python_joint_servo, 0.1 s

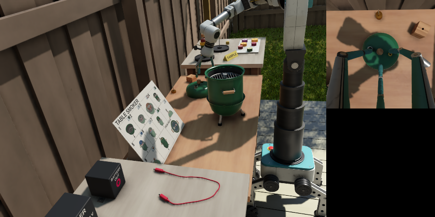R joints 77 54 -97 103 -118 62 -2, 548 -208 849, 32 2 -95, -48 -86 -18, 59, tips 0 -36 199, 31 18 199, -31 18 199. Torso joints 421. Base. Camera 124 1516 1578, 35 -81 -47, -94 -32 -14
arm.servo_j([1.347, 0.938, -1.701, 1.801, -2.067, 1.085, -0.030])
arm.gripper.move(0.059)
arm.move_thumb(0.000, -0.036, 0.199)
arm.move_index(0.031, 0.018, 0.199)
arm.move_middle(-0.031, 0.018, 0.199)
torso.move(0.421)
base.move(0.000, 0.000, 0.000)

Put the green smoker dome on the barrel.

arm.servo_j([1.345, 0.936, -1.702, 1.799, -2.068, 1.083, -0.030])
arm.gripper.move(0.056)
arm.move_thumb(0.000, -0.034, 0.199)
arm.move_index(0.029, 0.017, 0.199)
arm.move_middle(-0.029, 0.017, 0.199)
